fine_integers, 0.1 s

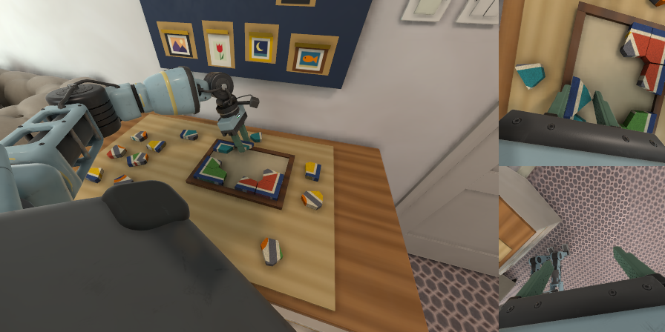R 376 -446 333, 0 0 -100, 0 -100 0, 110. L 562 421 58, 15 -31 -94, -91 -41 -1, 42. Base. Head 43 46. Camera 197 55 477, 51 48 -71, 68 -73 0
37622,-44602,33299,31414,-1,20,11000,56237,42100,5814,24520,-15905,4511,4218,0,0,0,7490,7958

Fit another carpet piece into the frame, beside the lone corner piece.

37617,-44601,33297,31414,-1,20,11000,56236,42099,5415,24544,-15889,4510,4010,-12,17,0,7488,7958
